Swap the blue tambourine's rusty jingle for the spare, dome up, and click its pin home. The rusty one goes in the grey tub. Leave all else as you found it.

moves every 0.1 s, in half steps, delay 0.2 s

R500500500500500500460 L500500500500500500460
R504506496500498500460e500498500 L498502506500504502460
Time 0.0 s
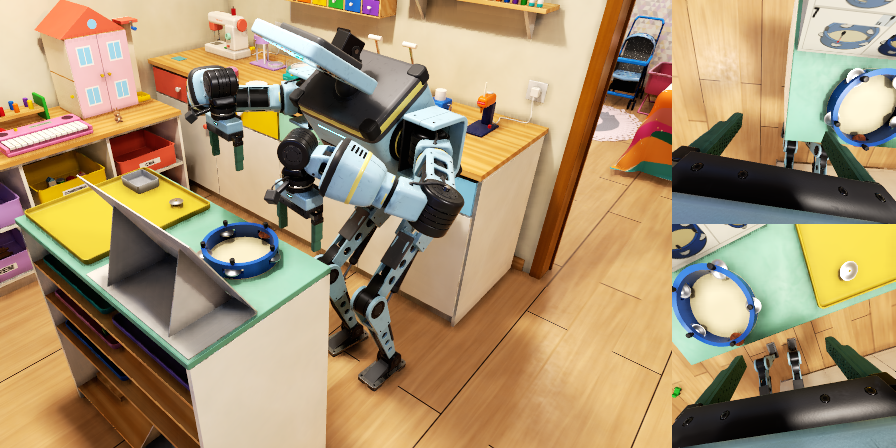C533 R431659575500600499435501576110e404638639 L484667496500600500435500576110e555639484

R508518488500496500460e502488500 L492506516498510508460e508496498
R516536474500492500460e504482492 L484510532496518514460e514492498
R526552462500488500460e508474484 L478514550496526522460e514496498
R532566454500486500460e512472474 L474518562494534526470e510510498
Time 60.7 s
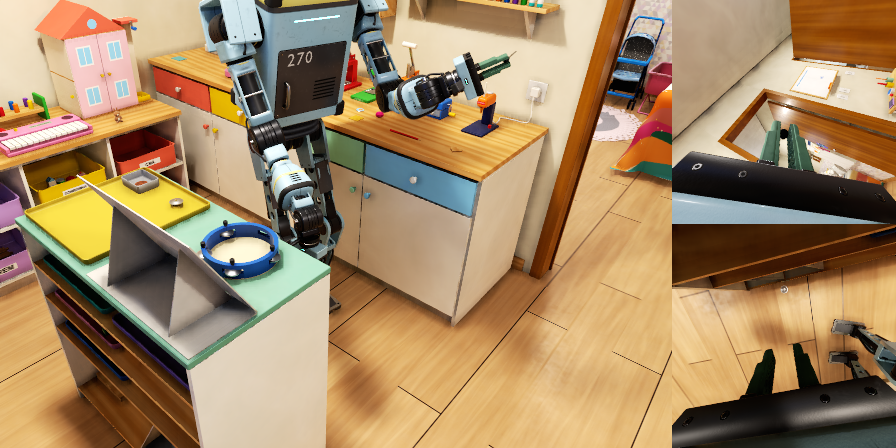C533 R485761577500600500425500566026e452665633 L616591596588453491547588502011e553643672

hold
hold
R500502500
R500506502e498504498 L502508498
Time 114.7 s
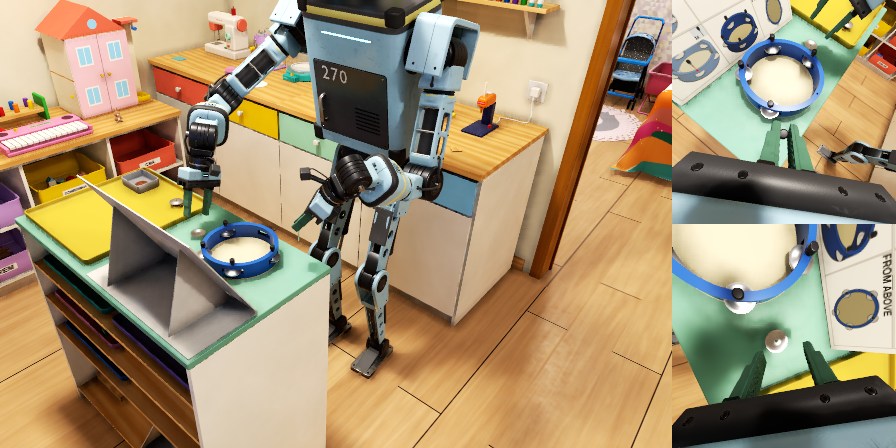C533 R408693560488595472427472437052e417643652 L480680528437576516525500597011e564668569

R502500508514574478500
R502500508516574482500
R502500506516574486500
R504504506516570486500
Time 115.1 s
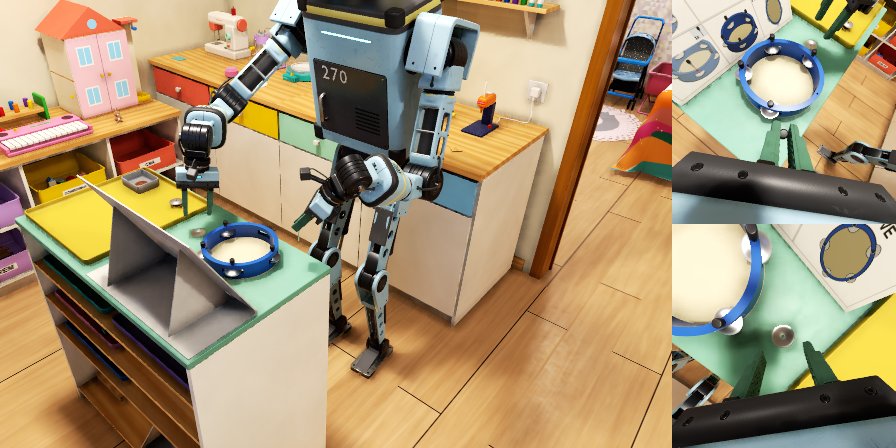C533 R409693562494599487401492486052e422644645 L480680528437576516525500597011e564668569

R504508504514560488500
R502520504510540492500
R500528502504524496500
R500526502
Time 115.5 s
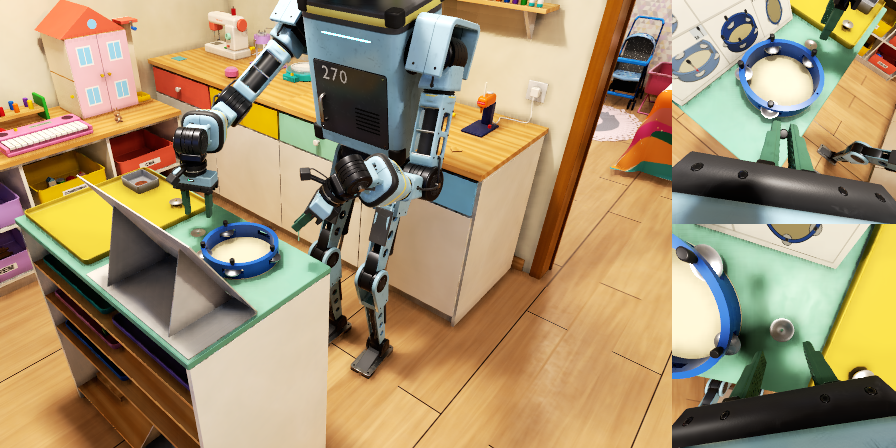C533 R410695563499600499404500529052e426643638 L480680528437576516525500597011e564668569

R500518500500502500500
R500510500
hold
hold
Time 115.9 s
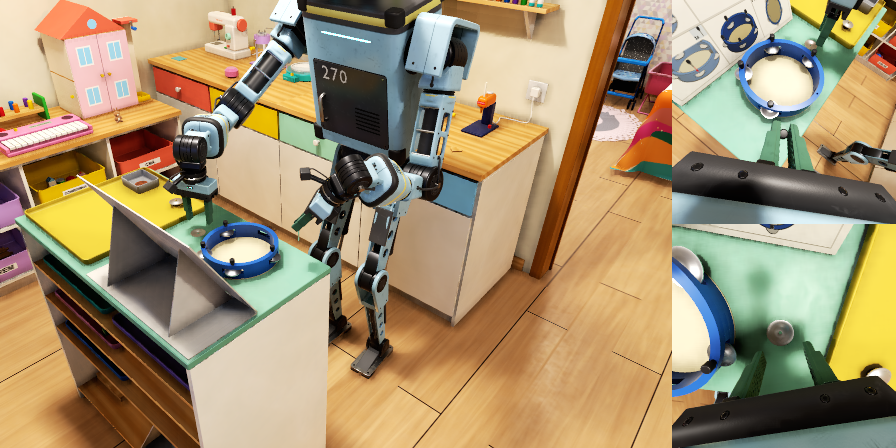C533 R409699563500600500406500533052e428644638 L480680528437576516525500597011e564668569

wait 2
R500506498
R500514498
R502522496
R502526496
R500524496
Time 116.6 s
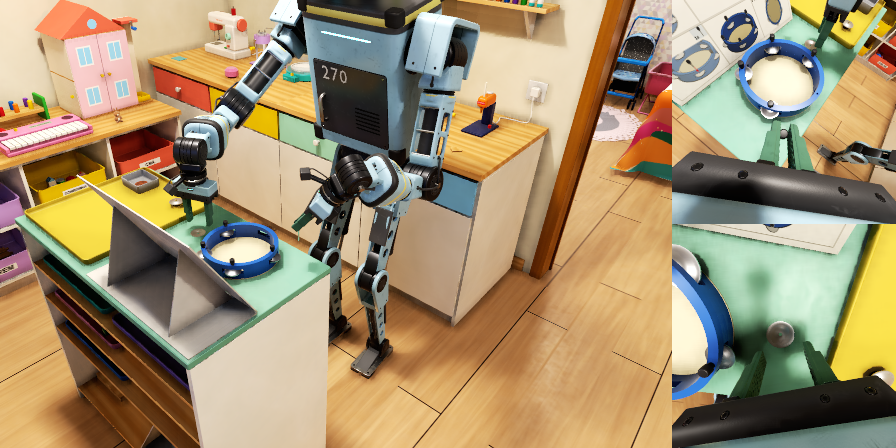C533 R409701563500600500406500533052e428644637 L480680528437576516525500597011e564668569

R500520498
R500514498
R500512500
hold
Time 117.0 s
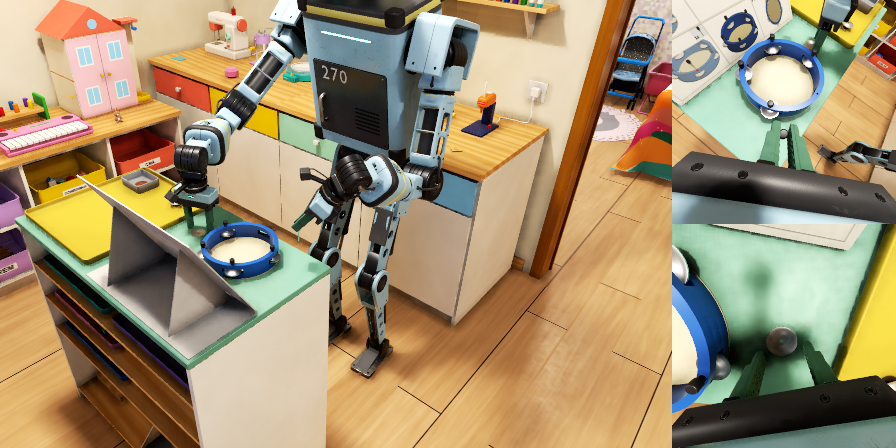C533 R410706562500600500406500533052e430645636 L480680528437576516525500597011e564668569

R500506500
hold
hold
hold
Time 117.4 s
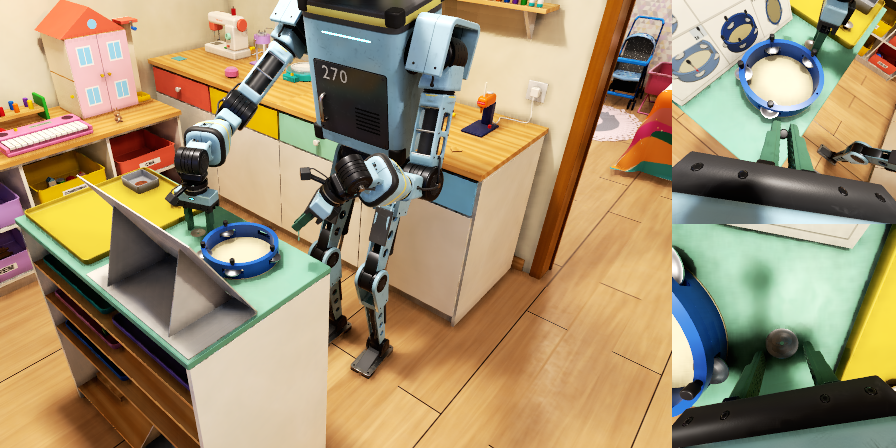C533 R410707562500600500406500533052e430645636 L480680528437576516525500597011e564668569

hold
R500504502
R500502502
R500500502
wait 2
R500498500
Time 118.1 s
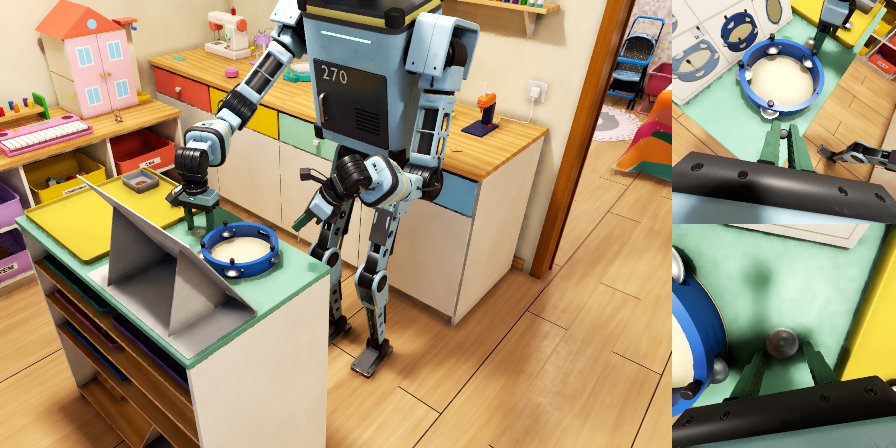C533 R410707562500600500406500533052e430645636 L480680528437576516525500597011e564668569

R500498500500500500485
hold
hold
hold
hold
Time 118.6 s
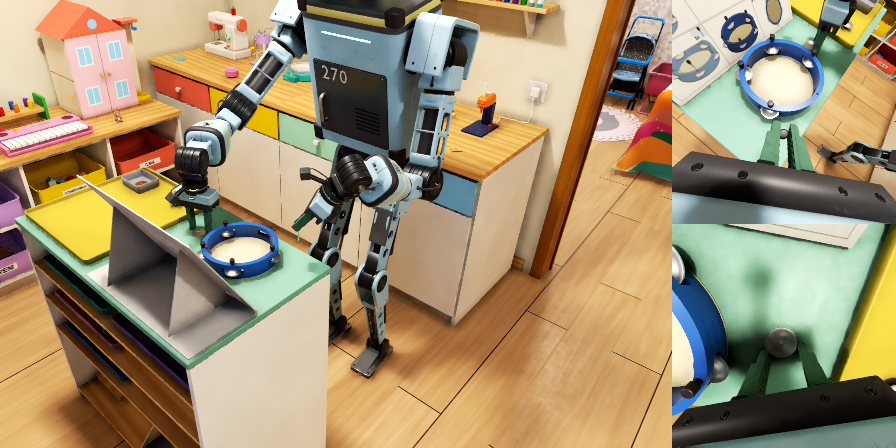C533 R410706562500600500406500533039e430645636 L480680528437576516525500597011e564668569

R500500500500500500497
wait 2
R500498500
R500494500
R500484500
R500476500e488492504
R500470500
R500468500
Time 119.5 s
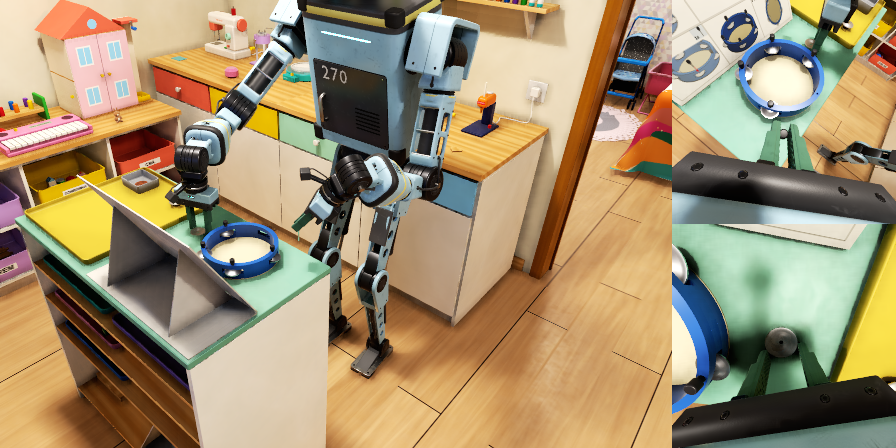C533 R410704562500600500406500533039e428644637 L480680528437576516525500597011e564668569

R498476500
R500486500
R500494500
hold
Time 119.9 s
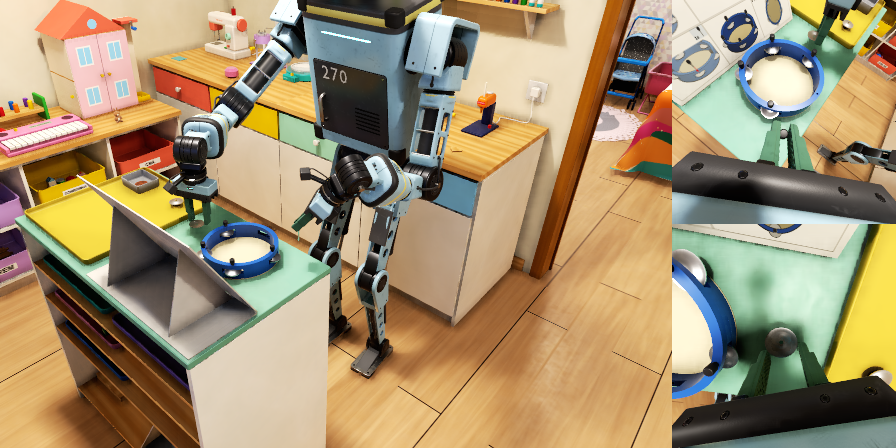C533 R409698562500600500406500533039e427643637 L480680528437576516525500597011e564668569

R500500500
hold
hold
R514498504500504500500
R528494510500508500500
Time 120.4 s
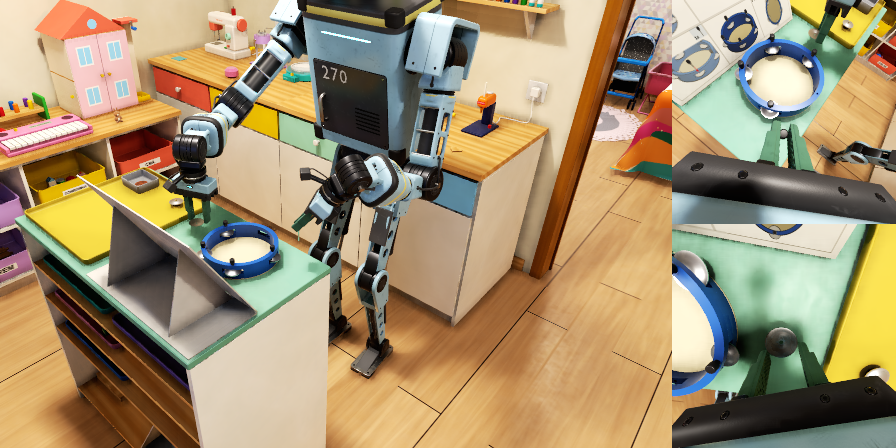C533 R409698562500600500406500533039e427643637 L480680528437576516525500597011e564668569

R548490520500512500500
R566488526500516500500
R578488530500518500500
R580490526500520498500
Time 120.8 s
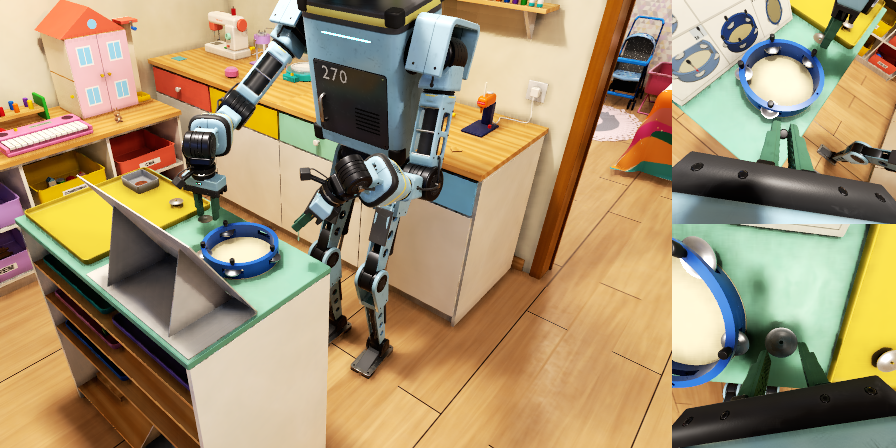C533 R420696566500600500409500541039e429648642 L480680528437576516525500597011e564668569

R584494520500524498500
R588498512502524500500
R586502502502522500500
R582506492500518498500
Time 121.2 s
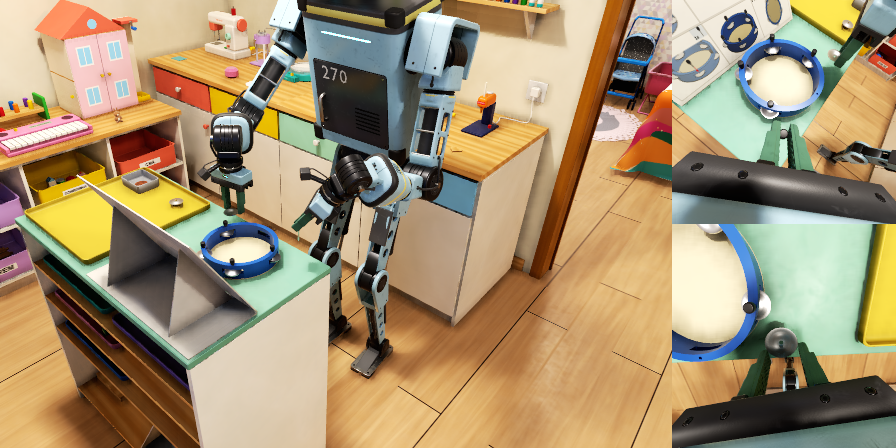C533 R438694571500600500417500556039e436656646 L480680528437576516525500597011e564668569

R578510478500510498500
R570514468500504500500
R560514466
R552514468
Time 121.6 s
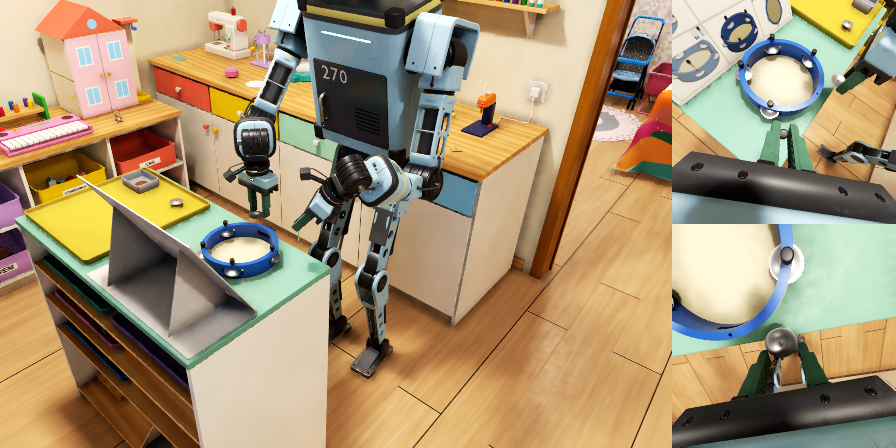C533 R455696567500600500423500564039e446659641 L480680528437576516525500597011e564668569

R538512472
R526510478
R514508486
R508506492
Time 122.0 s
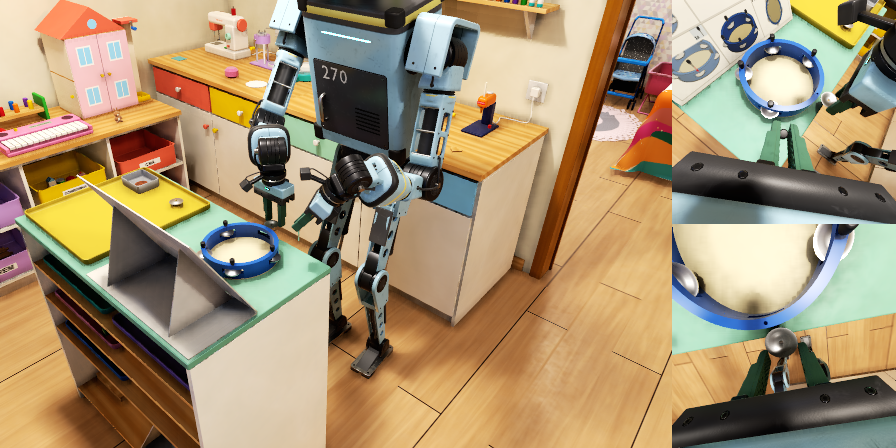C533 R464699561500600500423500564039e452658635 L480680528437576516525500597011e564668569

hold
hold
hold
hold
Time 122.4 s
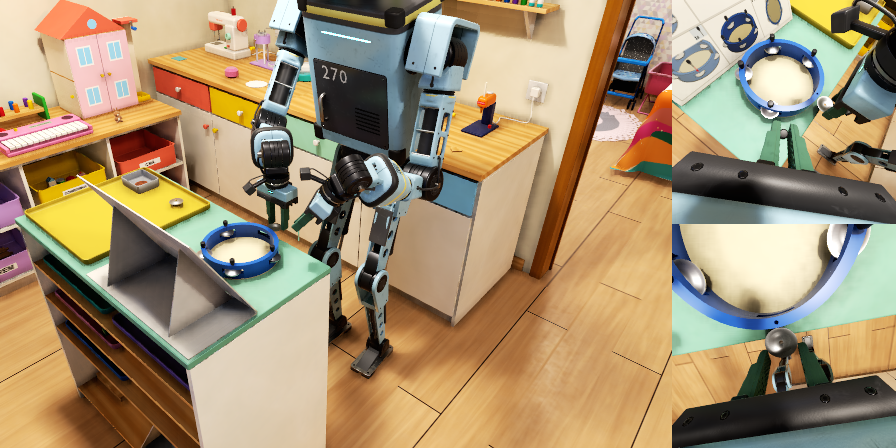C533 R465700560500600500423500563039e453658635 L480680528437576516525500597011e564668569

hold
R498502500
R496506498
R490508494
R488508488
R486506484
R484502482
